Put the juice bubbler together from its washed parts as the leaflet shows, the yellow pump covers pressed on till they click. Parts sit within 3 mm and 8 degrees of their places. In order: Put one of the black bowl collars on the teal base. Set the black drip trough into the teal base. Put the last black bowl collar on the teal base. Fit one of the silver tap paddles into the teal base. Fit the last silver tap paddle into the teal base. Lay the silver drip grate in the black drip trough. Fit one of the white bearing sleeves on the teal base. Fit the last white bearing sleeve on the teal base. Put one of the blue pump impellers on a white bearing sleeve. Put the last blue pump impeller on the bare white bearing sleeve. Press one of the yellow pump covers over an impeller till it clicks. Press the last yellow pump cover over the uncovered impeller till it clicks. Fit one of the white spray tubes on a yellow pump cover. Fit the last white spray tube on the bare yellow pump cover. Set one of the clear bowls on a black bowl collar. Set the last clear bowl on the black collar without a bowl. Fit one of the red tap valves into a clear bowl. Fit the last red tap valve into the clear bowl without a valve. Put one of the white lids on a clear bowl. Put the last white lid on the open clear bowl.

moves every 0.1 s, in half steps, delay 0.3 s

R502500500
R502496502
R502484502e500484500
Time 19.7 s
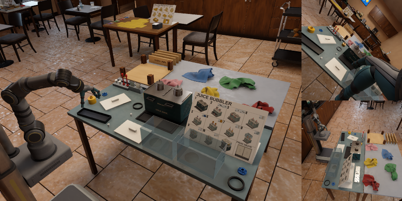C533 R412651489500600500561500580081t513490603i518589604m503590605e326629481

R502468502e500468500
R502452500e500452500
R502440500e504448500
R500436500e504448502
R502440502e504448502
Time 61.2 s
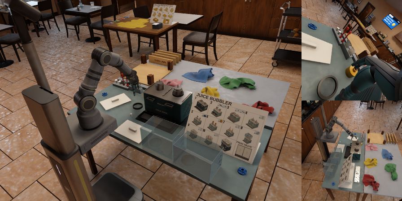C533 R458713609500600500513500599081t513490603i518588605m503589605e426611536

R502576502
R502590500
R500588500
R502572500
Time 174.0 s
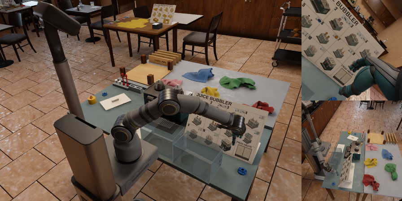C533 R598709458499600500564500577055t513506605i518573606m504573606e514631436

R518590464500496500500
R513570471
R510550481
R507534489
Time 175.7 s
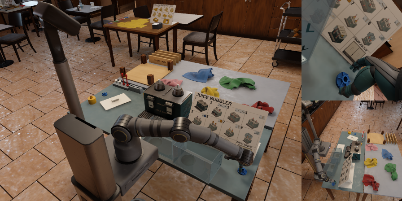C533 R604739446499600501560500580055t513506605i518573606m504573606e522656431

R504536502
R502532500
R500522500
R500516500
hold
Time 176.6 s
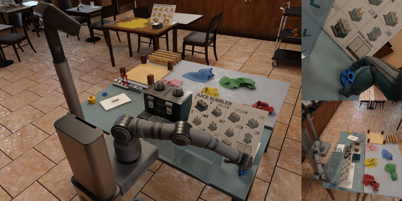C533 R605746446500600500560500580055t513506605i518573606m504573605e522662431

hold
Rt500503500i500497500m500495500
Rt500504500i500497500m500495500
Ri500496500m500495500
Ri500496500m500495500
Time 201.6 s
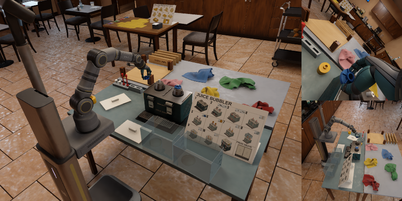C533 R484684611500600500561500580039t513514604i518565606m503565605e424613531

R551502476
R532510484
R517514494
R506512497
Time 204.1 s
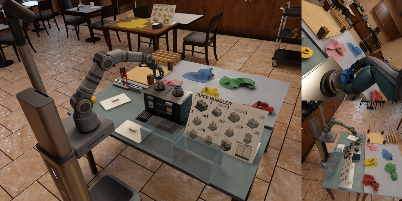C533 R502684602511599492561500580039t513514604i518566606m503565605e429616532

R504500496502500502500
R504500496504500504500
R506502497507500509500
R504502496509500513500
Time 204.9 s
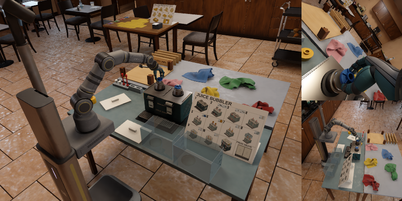C533 R503686602506600496561500580039t513514604i518566606m503565605e432618530

hold
hold
hold
hold
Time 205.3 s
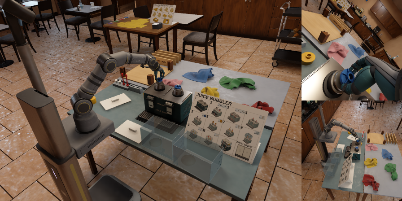C533 R503686602500600500561500580039t513514604i518566606m503565605e433618528

hold
R500500498502500500500
R498500498
R496502500502500498500
R494502501
R496504502
hold
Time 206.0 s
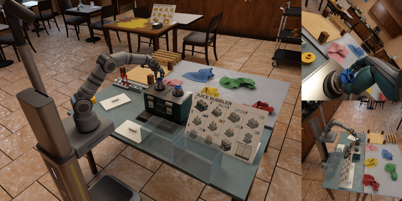C533 R502686602500600501561499580039t513514604i518566606m503565605e433618528

R500504498
R504502496
R507500495
R509500495
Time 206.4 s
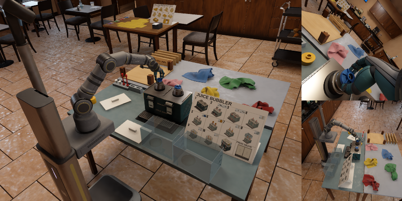C533 R502687602501600501561498580039t513514604i518566606m503565605e433618528

R508500497
R506500501t499505500
R500500504
R495500505
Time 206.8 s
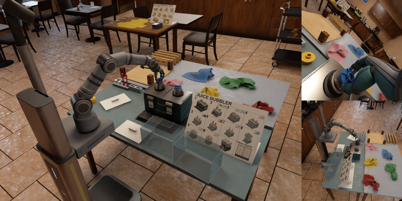C533 R503687602501600501560498580039t514514604i518566606m503565605e434618528

hold
hold
R500500498
R502502496
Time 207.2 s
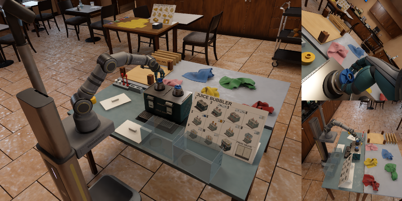C533 R503687602501600501561498580039t512513604i518565606m503565605e433618528

R502508496
R502512498
R500514500
R500512500t500505500i500497500
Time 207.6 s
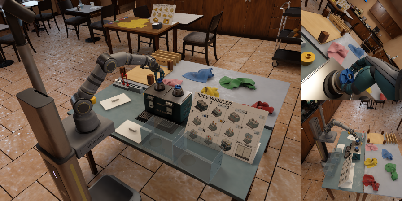C533 R503688602501600501560498580039t512513604i518565606m503565605e433618528

R500508500t500502500i500499500m500499500
R500504500t500499500i500501500m500501500
Rt500499500i500502500m500502500
Rt500498500i500502500m500502500
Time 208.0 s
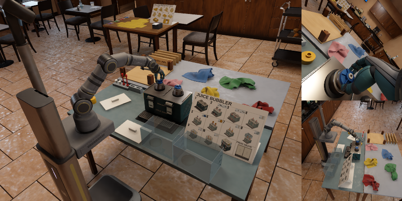C533 R503690602501600501560498580040t512513605i518565606m503565605e434619528

Rt500497500i500503500m500503500
Rt500494500i500506500m500506500
hold
hold
hold
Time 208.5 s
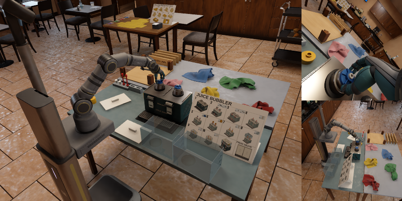C533 R503690602501600501561498580047t512510605i518569606m503569605e434619528

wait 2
R500484500
R498470504t501497500i500503500m500503500
R486464520t501491500i500509500m500509500
R469474543t500490500i500510500m500510500
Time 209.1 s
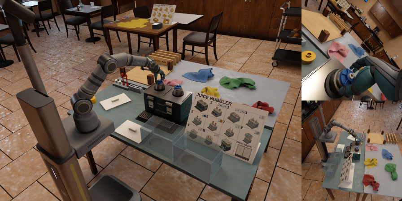C533 R503690602501600501560498580054t512506605i518573606m503572605e434619528

R452504567
R444534582
R440560588500500502500t500499500
R442572586
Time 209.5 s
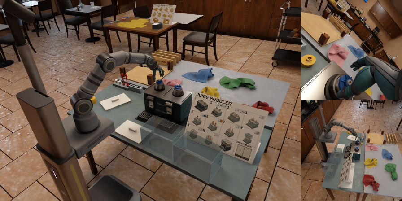C533 R498685608501600501560498580073t512497605i518582606m503582606e431618531

R445582578
R447590572
R452598567500500500500
R457602561
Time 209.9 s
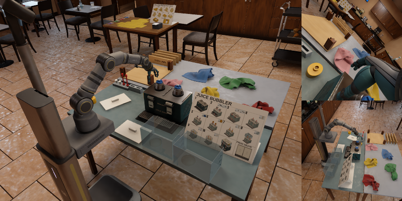C533 R488697622500600501560499580075t512496605i518583606m503583605e429623541

R464600552
R469594543500500500500
R476578531
R483560524
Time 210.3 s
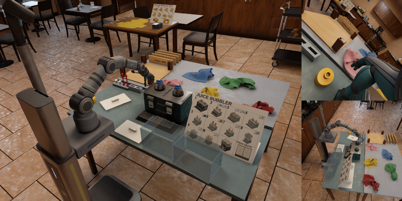C533 R481714633500600501561500580075t512496605i518583606m503583605e427633552

R488542517
R493528511
R495518505
R498512504500500500500
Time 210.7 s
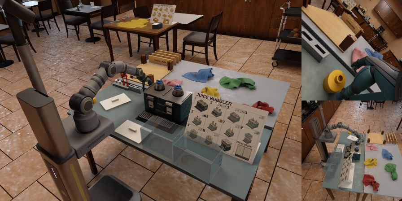C533 R477725638499600500560500580075t512496605i518583606m503583605e426642557

hold
hold
hold
hold
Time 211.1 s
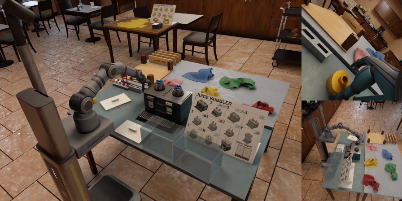C533 R476728639499600500561500580075t512496605i518583606m503583605e426644558

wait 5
R500514500
R500528500498500498500
R500544498
R500546498
R500542498
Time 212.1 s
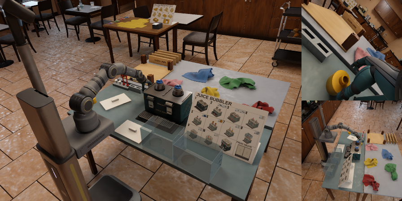C533 R476730639500600500561500580075t512496605i518583606m503583605e426645559

R500530500
R502520500
R500514498
hold
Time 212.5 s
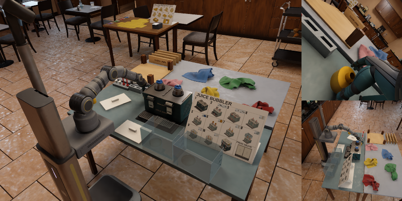C533 R476737639500600499560500580075t512496605i518583606m503583605e426650560

R500502500
hold
Rt500502500i500498500m500498500
Rt500504500i500496500m500495500
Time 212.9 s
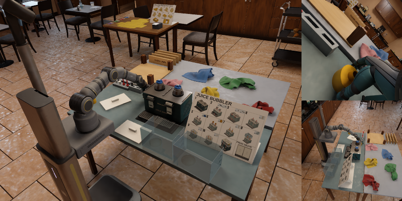C533 R476739639500600500561500580075t512496605i518583606m503583605e426651560

hold
Rt500504500i500497500m500495500
Rt500504500i500497500m500495500
Ri500497500m500495500
Rt500503500i500497500m500495500
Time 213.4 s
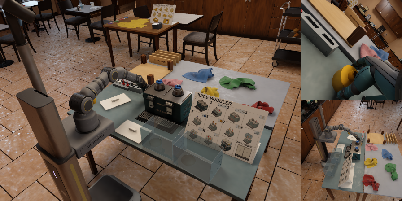C533 R476739639501600500561500580067t513499605i518579606m503578605e426651560

Rt500499500i500497500m500500499
Ri500497500m500501500
Ri500497500
Rt500499500i500501500
Rt501518500i500490500m500493500
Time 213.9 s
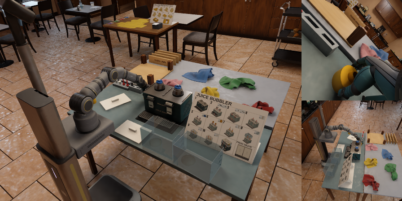C533 R476739639500600500561500580062t513501605i518575606m503575605e426651560

Rt502537495i499478498m500487498
Rt504550487i499468494m501482497
Rm501483496
Rt504547486i499467493m501481496
Ri499467492
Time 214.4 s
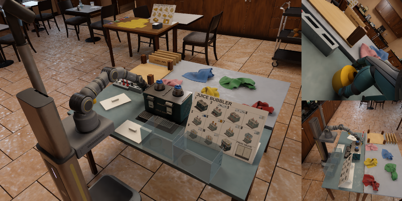C533 R476739639500600500561500580056t513505605i518573606m503574605e426651560

Rt503547485
hold
hold
R502482496500502500500
R503462494500504500500
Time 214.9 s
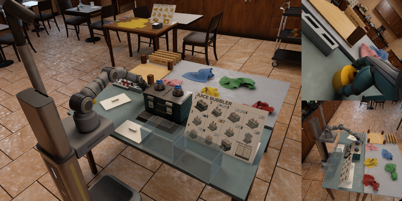C533 R476739639500600500561500580056t513505605i519573606m503573605e426652560

R507428489500508500500
R512404483500514500500
R517380478500520500500
R517370476500522500500
